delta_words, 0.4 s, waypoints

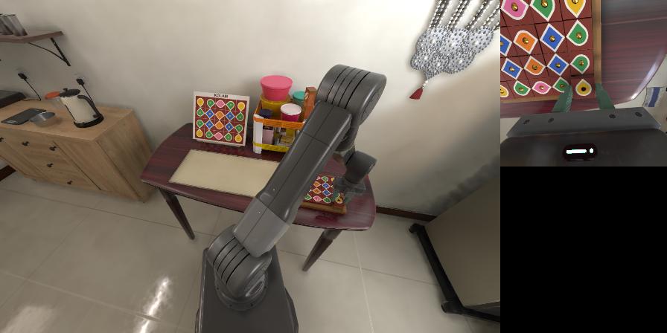R 399 676 457, 0 100 0, 98 0 -22, 43. Base. Camera 733, 0 71 70, 100 0 0

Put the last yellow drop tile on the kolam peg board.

R down 10 away 1 tipaway 0 close 10 B500500500
